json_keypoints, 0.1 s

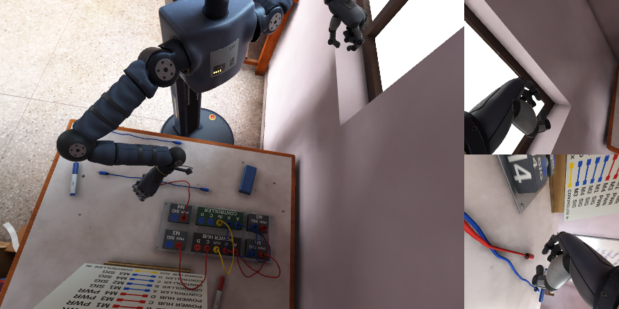R 240 -475 37, -54 -48 -70, 67 -74 0, 15, tips 17 26 106, 17 68 108, 6 43 74, -10 40 66, -22 39 59. L 386 212 537, 50 0 -87, -87 0 -50, 12, tips 17 -28 106, 17 -66 108, 6 -43 74, -10 -40 66, -21 -39 60. Base. Camera 552 -450 1044, -19 34 -92, 62 77 16
{"right": {"points": [303.8, -417.5, 120.1, 227.9, -462.0, 36.6, 251.1, -487.9, 36.5], "thumb": [17.2, 25.8, 106.2], "index": [17.3, 67.7, 107.9], "middle": [6.3, 43.4, 74.2], "ring": [-9.9, 40.0, 66.2], "little": [-21.5, 39.2, 59.2]}, "left": {"points": [326.4, 212.6, 641.1, 372.4, 212.5, 529.1, 400.1, 212.5, 545.1], "thumb": [17.1, -27.8, 106.0], "index": [17.3, -66.3, 108.1], "middle": [6.1, -43.4, 74.5], "ring": [-10.0, -40.3, 66.2], "little": [-21.5, -39.2, 59.6]}, "base": [0.0, 0.0, 0.000]}

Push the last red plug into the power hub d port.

{"right": {"points": [303.4, -418.4, 99.7, 227.4, -462.5, 16.2, 250.5, -488.5, 16.1], "middle": [6.3, 43.4, 73.4], "ring": [-10.0, 40.2, 65.5], "little": [-21.2, 39.1, 58.8]}, "left": {"points": [326.5, 212.3, 641.1, 372.5, 212.2, 529.1, 400.4, 212.3, 545.2], "thumb": [17.1, -27.7, 106.1], "index": [17.0, -66.3, 108.1], "middle": [6.0, -43.1, 74.4], "ring": [-10.1, -40.2, 66.6], "little": [-21.0, -39.0, 60.3]}, "base": [-0.1, 0.0, 0.000]}
